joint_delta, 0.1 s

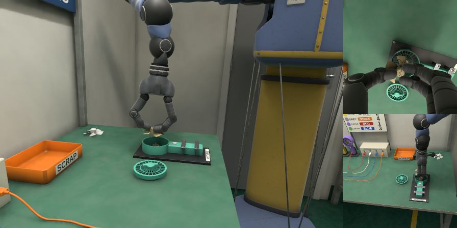R joints 84 58 -108 107 -67 -15 14, 686 -406 78, 8 -4 -100, -54 84 -8, 7, tips 0 -18 158, 15 14 162, -15 9 160. Torso joints 824. Base. Camera 1256 -57 304, -87 -43 -25, -46 89 5

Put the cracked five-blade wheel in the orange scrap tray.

R491518504525531415559493t500515492i500481488m500487493 B500500500
